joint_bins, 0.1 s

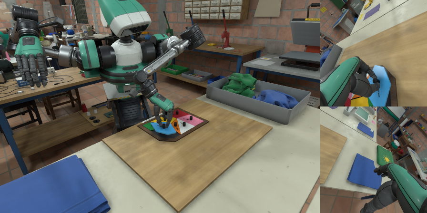R joints 52 110 -9 118 106 -77 24, 410 -377 314, 0 0 -100, 100 0 0, 96, tips 15 -12 123, 21 106 124, 4 106 125, -13 107 122, -28 104 102. L joints 124 12 -117 100 81 -89 132, 505 27 68, 0 0 -100, -69 -73 0, 3, tips 15 -34 125, 16 -58 126, 7 -45 63, -10 -43 56, -22 -42 51. Torso joints 194. Camera 1166 -251 511, -83 33 -44, 38 92 -3

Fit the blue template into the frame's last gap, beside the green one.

129 128 126 129 127 129 128 255 128 128 128 128 128 128 128 128 128 128 128 128 128 128 128 124 125 128 120 135 121 140 0 128 128 128 128 128 128 128 128 128 128 128 128 128 128 128 129
